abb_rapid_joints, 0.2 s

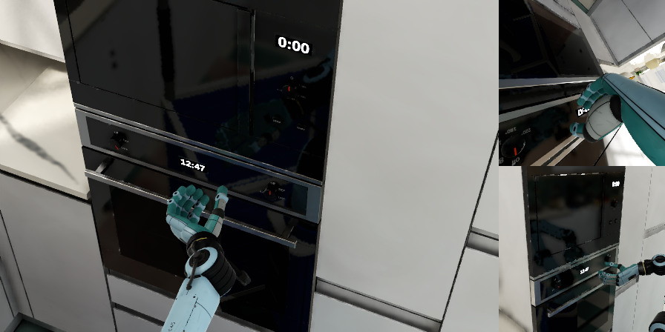R joints -51 -72 29 134 -120 -33 -12, 380 285 1093, 61 78 12, -56 53 -64, 42, tips 18 26 148, 25 85 149, 5 86 149, -15 87 145, -33 89 130. Camera 25 -856 2391, 25 66 -71, 93 -36 0
MoveAbsJ [-51.0,-71.6,29.2,133.8,-120.5,-33.2,-12.3], vmax, fine, tool0;
g_MoveTo 41.9;
Set_thumb [18.0,25.8,148.1];
Set_index [25.1,85.4,148.7];
Set_middle [5.1,85.6,149.0];
Set_ring [-14.8,86.5,144.9];
Set_little [-32.6,88.8,130.1];

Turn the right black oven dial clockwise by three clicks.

MoveAbsJ [-35.5,-71.1,27.0,132.6,-129.2,-41.2,-19.3], vmax, fine, tool0;
g_MoveTo 42.0;
Set_thumb [18.1,25.6,148.1];
Set_index [25.1,86.1,148.7];
Set_middle [5.1,85.6,148.9];
Set_ring [-14.8,85.8,144.8];
Set_little [-32.5,89.0,130.1];
